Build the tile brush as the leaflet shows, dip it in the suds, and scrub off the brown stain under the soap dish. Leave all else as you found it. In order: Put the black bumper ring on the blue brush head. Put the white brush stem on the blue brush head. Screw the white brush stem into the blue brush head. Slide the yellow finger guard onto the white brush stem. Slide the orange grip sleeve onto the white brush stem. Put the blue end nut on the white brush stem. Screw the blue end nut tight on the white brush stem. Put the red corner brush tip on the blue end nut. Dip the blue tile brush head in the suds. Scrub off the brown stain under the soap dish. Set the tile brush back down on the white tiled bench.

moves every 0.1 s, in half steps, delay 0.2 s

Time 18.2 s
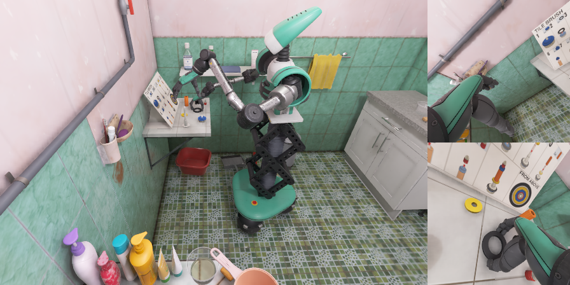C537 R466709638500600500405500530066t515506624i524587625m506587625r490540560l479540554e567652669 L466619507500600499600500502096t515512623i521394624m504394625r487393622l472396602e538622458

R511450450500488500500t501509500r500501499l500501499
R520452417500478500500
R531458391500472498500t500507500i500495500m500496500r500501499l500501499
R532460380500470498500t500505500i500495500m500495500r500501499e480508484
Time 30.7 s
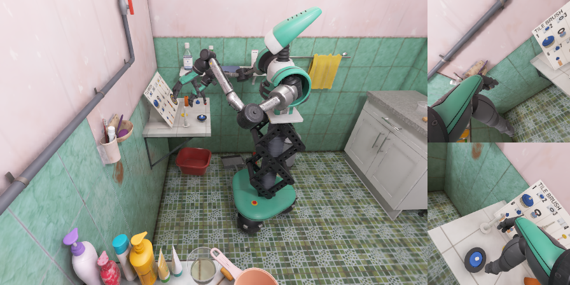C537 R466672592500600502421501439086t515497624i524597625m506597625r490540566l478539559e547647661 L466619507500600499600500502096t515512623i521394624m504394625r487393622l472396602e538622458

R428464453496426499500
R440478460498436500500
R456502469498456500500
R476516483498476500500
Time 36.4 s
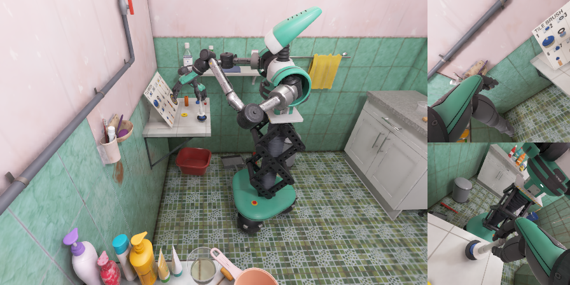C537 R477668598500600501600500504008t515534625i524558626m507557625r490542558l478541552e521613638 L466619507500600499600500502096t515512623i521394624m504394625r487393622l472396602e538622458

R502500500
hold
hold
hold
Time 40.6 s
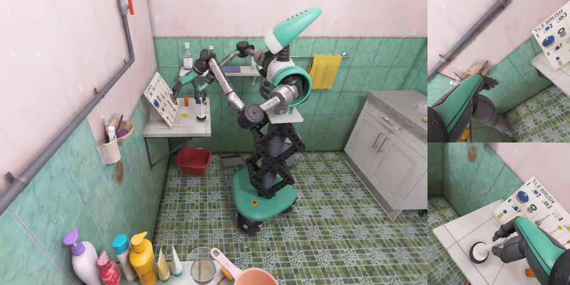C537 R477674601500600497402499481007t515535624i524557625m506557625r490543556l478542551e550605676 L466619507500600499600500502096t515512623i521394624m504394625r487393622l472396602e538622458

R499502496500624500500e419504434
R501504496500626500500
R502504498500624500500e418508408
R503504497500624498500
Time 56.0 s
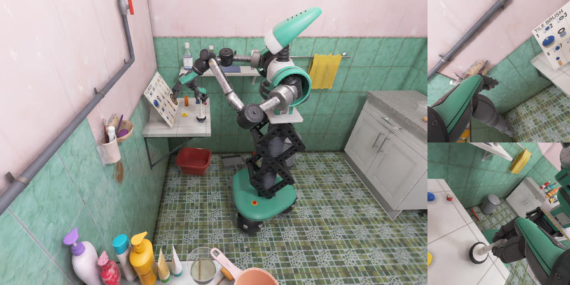C537 R476673600500600504589498546008t515534624i524555625m506559625r490540562l480539557e519606631 L466619507500600499600500502096t515512623i521394624m504394625r487393622l472396602e538622458

R502508500500524500500
R502506502500570500500r499501498l500501498
R502506502500608500500t501508498e509518533
R501506504500622500500t501509497i500497499m500495498r500501498l500501498
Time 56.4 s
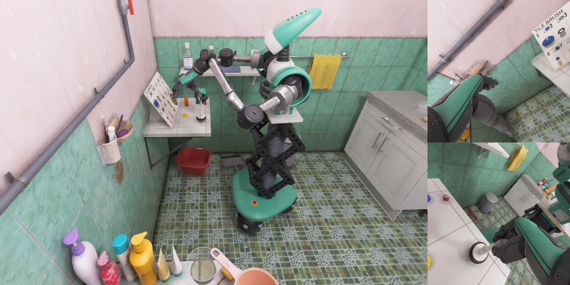C537 R476674599500600504596499528008t515534624i523554625m506559625r490540560l479539554e519608632 L466619506500600499600500502096t515512623i521394624m504394625r487393622l472396602e538622458

R498502502498624500500t502510497r500501498e525504574
R498502502498624500500l500501498
R498502502498624500500i499497499m499494498
R500502502498624498500r500501499l500501499e563496607
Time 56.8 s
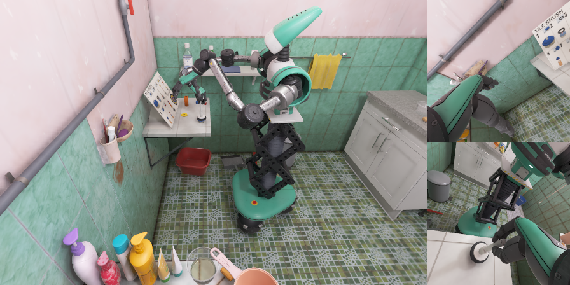C537 R476674599502600503578500438007t515535624i524554625m507559625r490541557l479541552e524610645 L466619507500600499600500502096t515512623i521394624m504394625r487393622l472396602e538622458

R498500502498624498500
R498500502498624500500e578482593
R498500500498620500500
R500500500498612500500r499501499
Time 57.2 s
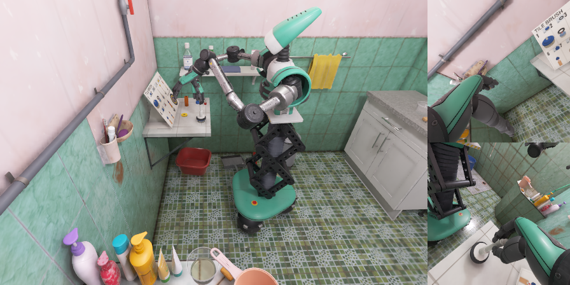C537 R476675599503600501515500401007t515535624i524554625m506559625r490542557l478541551e537608665 L466619507500600499600500502096t515512623i521394624m504394625r487393622l472396602e538622458

R500500498496602501500e552462540 Le500500500
R499500496497588503500
R499498496498574502500
R502500498500568500500e515490511
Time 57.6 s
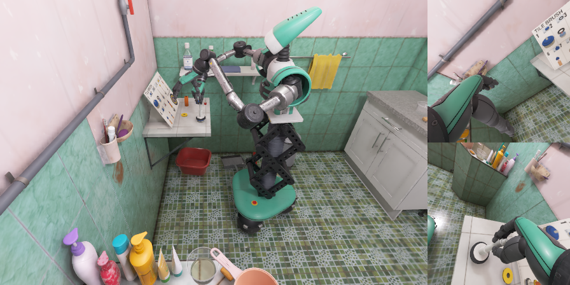C537 R476675599502600498447499415007t515535624i524554625m506559625r490543556l478541551e547601674 L466619507500600499600500502096t515512623i521394624m504394625r487393622l472396602e538622458

R502500500500568500500e513518511 Le500500500
R500500502498574500500
R498500502498578500500
R496500501500586500500
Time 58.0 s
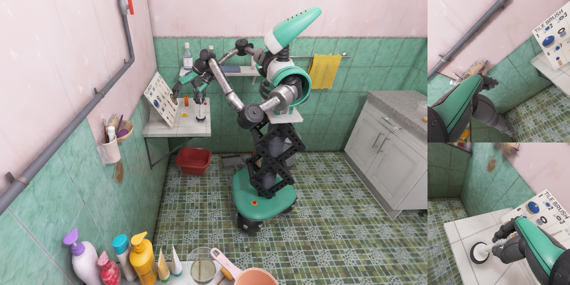C537 R476675599501600497414499450007t515535624i524554625m506559625r490543556l478541551e550602676 L466619507500600499600500502096t515512623i521394624m504394625r487393622l472396602e538622458

R498500498500602500500
R497500497500616500500
R498500498500622500500
R500502498500624498500e419504416
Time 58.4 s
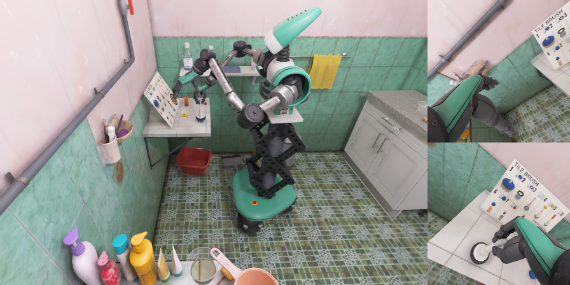C537 R476675599498600496401499516007t515535624i524554625m506559625r490543556l478541551e542603670 L466619507500600499600500502096t515512623i521394624m504394625r487393622l472396602e538622458

R502502500502624498500
R502502500501624496500e434516406
R504504501501622496500
R506506499501622496500e455496410
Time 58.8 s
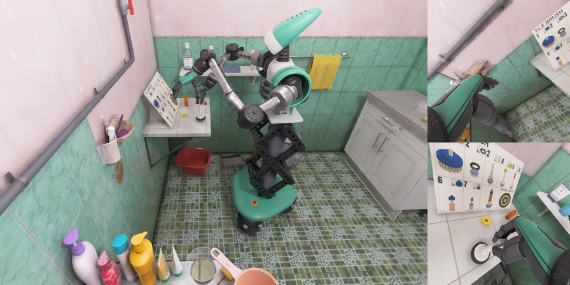C537 R475675600496600498447499585007t515535624i524554625m506559625r490543556l478541551e528605653 L466619507500600499600500502096t515512623i521394624m504394625r487393622l472396602e538622458

R506506499501622494500e462462406
R503502497501606496500e473454418
R503502495499562496500
R502502498
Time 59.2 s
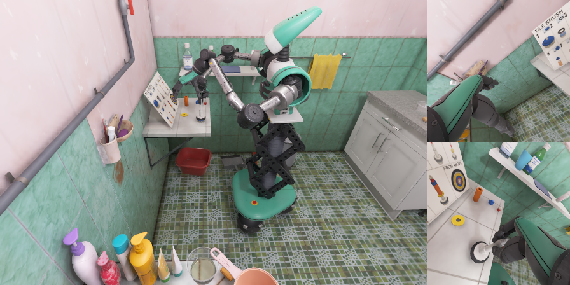C537 R476675600496600503525498597007t515535624i524554625m506559625r490543556l478541551e521601636 L466619507500600499600500502096t515512623i521394624m504394625r487393622l472396602e538622458

hold
hold
R502500498t501507498i499498500e498490492
R501498496500492500500t500503499i500499500m500498499e500478492
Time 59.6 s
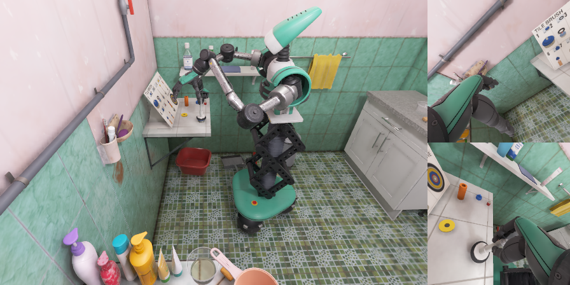C537 R476675600497600503534499594007t515535624i524554625m506559625r490543556l478541551e520601635 L466619507500600499600500502096t515512623i521394624m504394625r487393622l472396602e538622458

R501498494500454500500t500499500i500500499m500501500e507462505
R501498496500410500500t500499500i500501499
R502496498500384500500t500498500i500502500m500502500
R502496500500378502500t500498500i500503500m500502500
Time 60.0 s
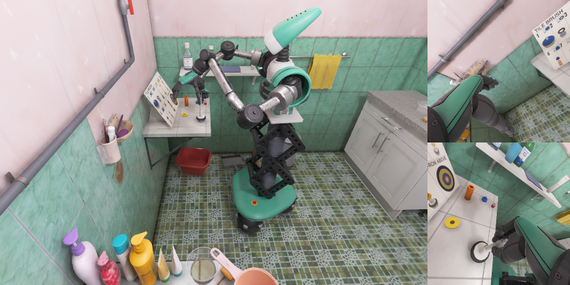C537 R475675599497600502505498600010t515533624i524555625m506560625r490543556l478541551e522594636 L466619506500600500600500502096t515512623i521394624m504394625r487393622l472396602e538623458

R502496500500378502500t500496500i500505500m500505500r500500501
R502496500500378502500t500493500i500511500m500508500r500499502l501498503
R500496500500378500500t500495500m500506500r500498506l500498505e565516604
R500496502500378500500r500499504l500499504
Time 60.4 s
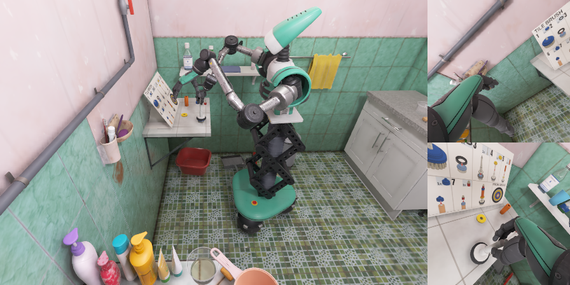C537 R476674599497600499421498561023t515528624i524564625m506567625r490542558l479540553e530590652 L466619507500600500600500502096t515512623i521394624m504394625r487393622l472396602e538622458

R501498506500380502500t500499500l500500502e583546602
R501498506498382502500r501498503l501500502
R499498506498398502500r501498504
R497498503498416502500e534498525
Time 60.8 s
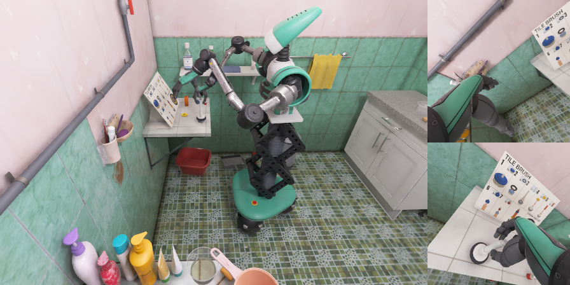C537 R477674599500600498402500482027t515526624i524568625m506568625r490540562l478539556e545597671 L466619507500600499600500502096t515512623i521394624m504394625r487393622l472396602e538622458

R498500502498426500500r500500502l500500502
R497498503498430500500
R497498505498434500500r499501501l500500502
R497498505500436500500
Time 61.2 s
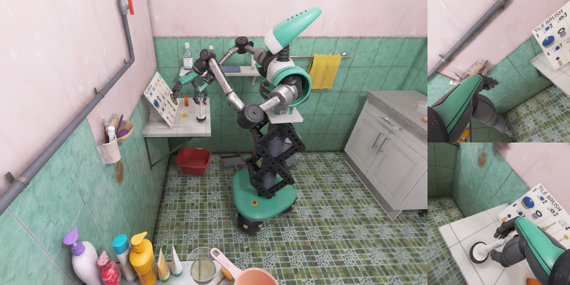C537 R477674599501600498420499440027t515526624i524568625m506568625r491539565l479539558e549597674 L466619506500600499600500502096t515512623i521394624m504394625r487393622l472396602e538622458

R499498504500434500500
R498498502500426500500
R500500502498416500500
R500500500498406500500
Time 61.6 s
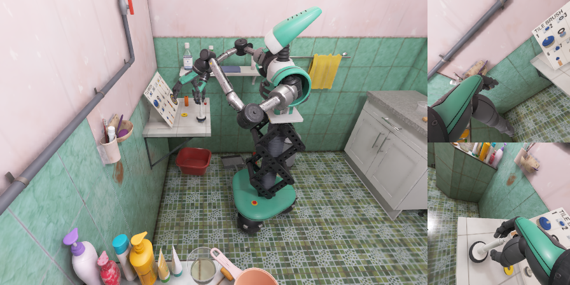C537 R477674600502600498456500410027t515526624i524568625m506568625r490540566l479539559e547602673 L466619507500600499600500502096t515512623i521394624m504394625r487393622l472396602e538622458

R500500500500394500500e436522443
R500500500500384500500
R500500500500378500500
R500502500502378500500e426514398
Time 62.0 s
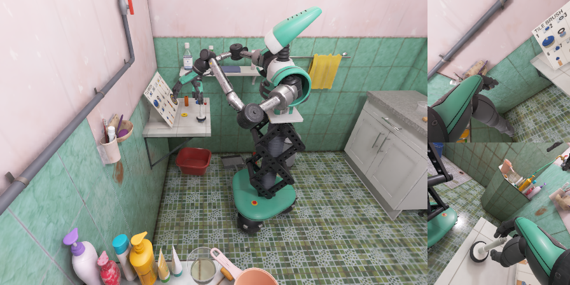C537 R476674600503600499536498407027t515526624i524568625m506568625r490540566l478539559e535607663 L466619507500600499600500502096t515512623i521394624m504394625r487393622l472396602e538622458

R500502498502378502500
R500500498502378502500e445496393
R500498498504376501500
R498496500504376501500
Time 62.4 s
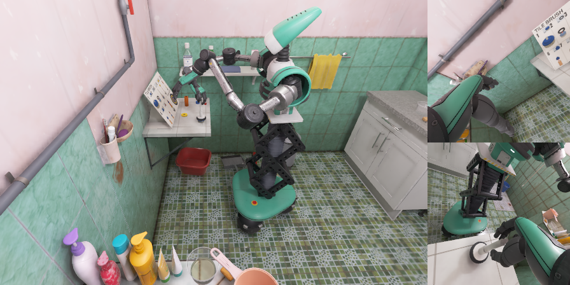C537 R476674600502600500590498456027t515526624i524568625m506568625r490540566l478539559e523610644 L466619507500600499600500502096t515512623i521394624m504394625r487393622l472396602e538622458

R498500500504378501500e485486442
R498498500504392501500
R498498500504434501500
R498498500502474502500
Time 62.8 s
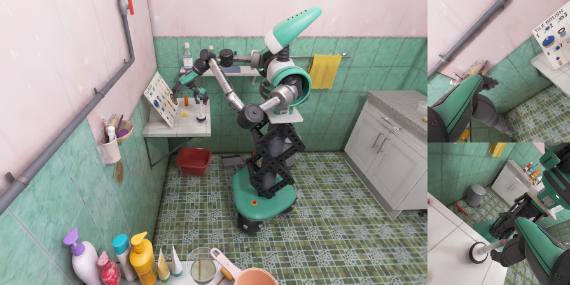C537 R476673599501600502591498542027t515526624i524568625m506568625r490540566l478539559e519607631 L466619506500600499600500502096t515512623i521394624m504394625r487393622l472396602e538622458

R498500502
hold
hold
hold
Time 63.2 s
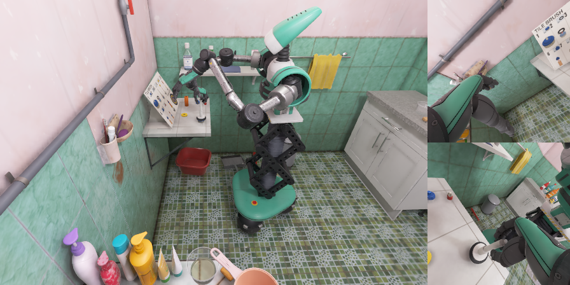C537 R476673600500600503588498547027t515526624i524568625m506568625r490540566l478539559e519606631 L466619507500600499600500502096t515512623i521394624m504394625r487393622l472396602e538622458

Rt500503500i500497500m501496500
R502498500t500504500i500496500m501495500
Rm500495500
Rt500503500i500496500m500495500
Rt500503500i500496500m500495500
Ri500496500m500495500
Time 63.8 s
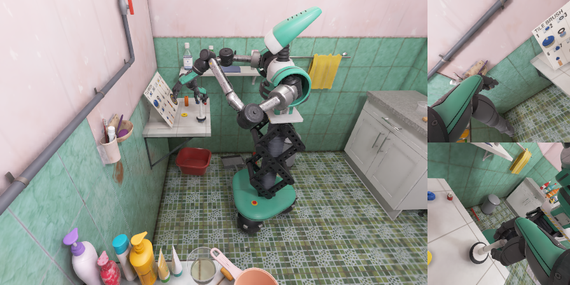C537 R476673599500600503588498547018t515530624i524563625m506563625r490540566l478539559e519606631 L466619507500600499600500502096t515512623i521394624m504394625r487393622l472396602e538622458

Rt499503500i500496500m500495500
Rt499503500i500496500m500497500
Rt500499500i500496500m500500499
Ri500496500
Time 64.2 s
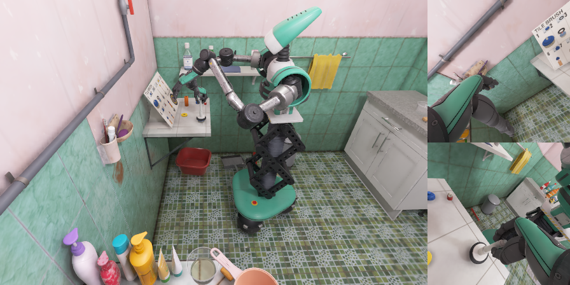C537 R476673599500600503588498547012t515532624i524558625m507558626r490540566l478539559e519606631 L466619507500600499600500502096t515512623i521394624m504394625r487393622l472396602e538622458

Ri500496500m500500499
Ri499495500
Rt500501500
R502502500t500505499i499499499m500498499
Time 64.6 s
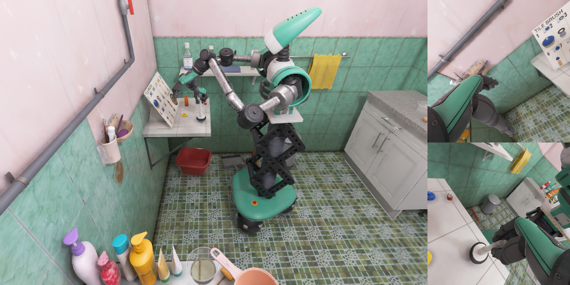C537 R476673600500600503588498547011t515531624i524555625m507559625r490540566l478539559e519606631 L466619507500600499600500502096t515512623i521394624m504394625r487393622l472396602e538622458

R502508500t500507499r500500497l500500497
R500510500500526500500t500505499
R500506500500572500500i500499499r500500497e503514512
R500504500500608500500t500504499i499498499m499497499r500500497l501501498
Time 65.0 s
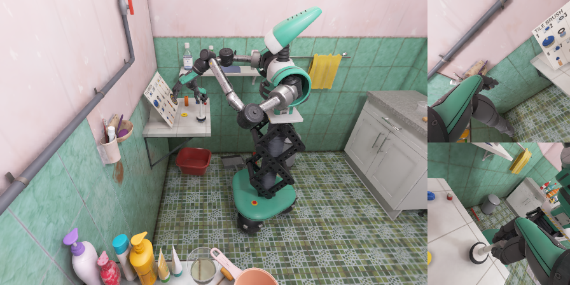C537 R476674599500600503589498546009t515533624i523554625m507559625r490540564l478540558e519607631 L466619507500600499600500502096t515512623i521394624m504394625r487393622l472396602e538622458

R500502502500620500500t501505499l501501498e517514556
R500500502500622500500t501507498m500496499r500500497l501501498
R500498502500624500500i500498500m500495499r500501497l500501498e537502592
R500498500498624498500t501508498l500500498e549492600
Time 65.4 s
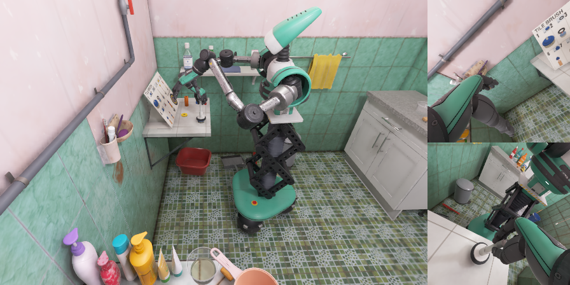C537 R476675599502600503594500466008t515533624i523553624m506559625r490540561l479541555e522610640 L466619507500600499600500502096t515512623i521394624m504394625r487393622l472396602e538622458

R498498500498624500500m500494498r500501497l500500498
R498498500498624500500t500509498l500501498
R498498500498624500500i500498499m500493497r500501498l500501498e579484595
R498498500496618501500
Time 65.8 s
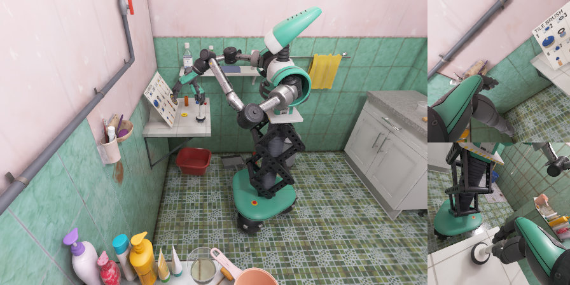C537 R476675599503600502546500411007t515533624i523552625m507559625r490541558l478541553e533609660 L466619507500600499600500502096t515512623i521394624m504394625r487393622l472396602e538622458

R500498498497608503500
R500498498497598503500r500502499e550464540
R499496496498586500500
R500496498498574500500
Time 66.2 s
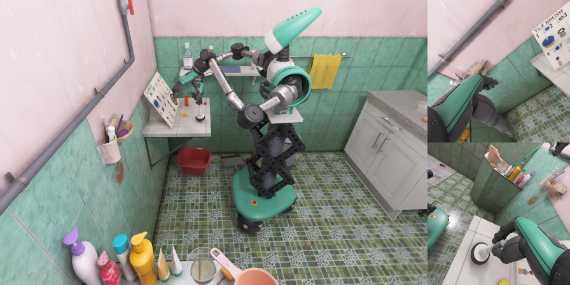C537 R476675599503600499469500405006t515533624i524551624m507559625r490542556l478542551e545603672 L466619507500600499600500502096t515512623i521394624m504394625r487393622l472396602e538622458

R500498498498566500500e517490513
R500498500498566500500e515516511 Le500502500
R500500500500572500500e508534510 Le500500500
R498498502500578500500
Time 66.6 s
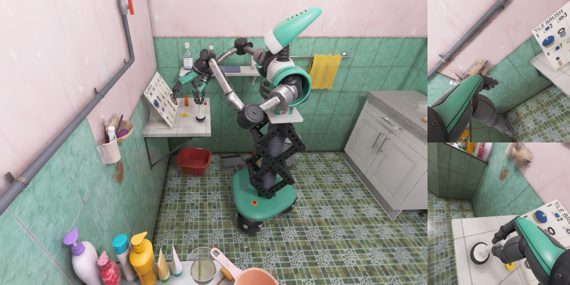C537 R476675598502600497426499432006t515534624i524551624m507559625r490543556l478542551e549600675 L466619506500600499600500502096t515512623i521394624m504394625r487393622l472396602e538623458

R496498501500584502500i499500500m499493497
R496498499500598500500
R498500498500614500500
R500500498500622500500e425502433
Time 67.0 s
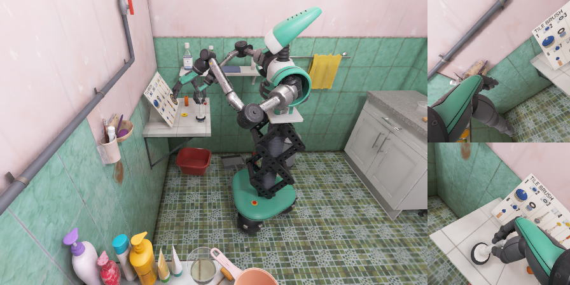C537 R476675599500600497402499481007t515534624i523552624m507559625r490543556l478542551e546604673 L466619507500600499600500502096t515512623i521394624m504394625r487393622l472396602e538622458

R500500500500624500500
R500500500502624498500e424508410
R502502502501624496500
R504502501501622496500e445522412
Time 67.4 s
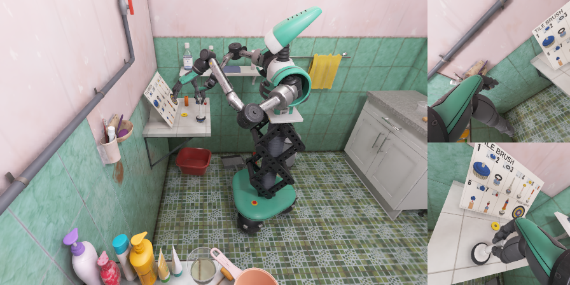C537 R475675599496600497427499569007t515534624i523552624m506559625r490543556l478542551e531606658 L466619507500600499600500502096t515512623i521394624m504394625r487393622l472396602e538622458

R506504499501622496500e453500410
R506504499501622496500e461468408
R505502497501612496500e471456416
R503502497499572496500
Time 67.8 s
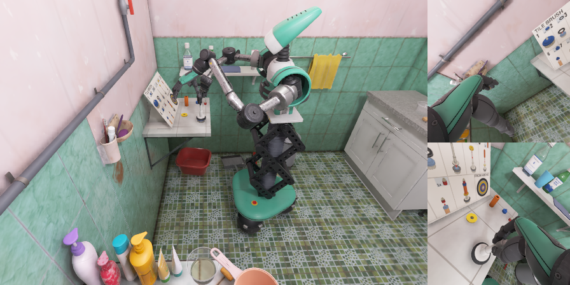C537 R475675600496600501504499600006t515534624i523552624m506558625r490543556l478542551e522605641 L466619507500600499600500502096t515512623i521394624m504394625r487393622l472396602e538622458

Re493490477
R500502502500504498500
hold
Ri500499500
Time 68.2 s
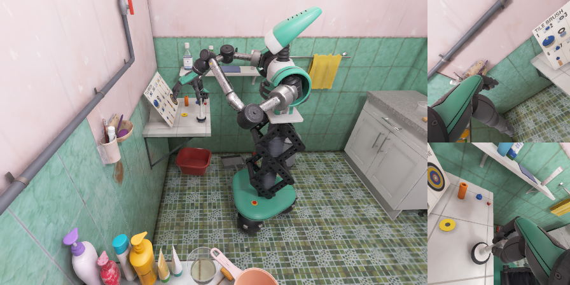C537 R475675599497600502535499594007t515534624i523552624m506558625r490543556l478542551e520601634 L466619506500600499600500502096t515512623i521394624m504394625r487393622l472396602e538622458

R502500500t500504499m500497499
R502498498t500499500i500501500m500501500e499492494
R500496498500470500500e505472503
R497496497500424500500t500499500i500502500m500502500e513456520
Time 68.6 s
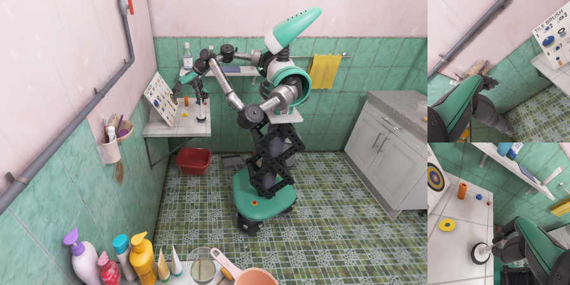C537 R476675599497600503535499594008t515533624i523552625m507559625r490543556l478542551e520601634 L466619507500600499600500502096t515512623i521394624m504394625r487393622l472396602e538622458

R499496496500390500500t500498500i500503500m500502500
R501496496500380500500t500497500i500504500m500503500
R501496496500378502500t500492500i500513501m500508500r500499502l500500502
R502496498500378502500t500495500m500506500r500498506l501498505
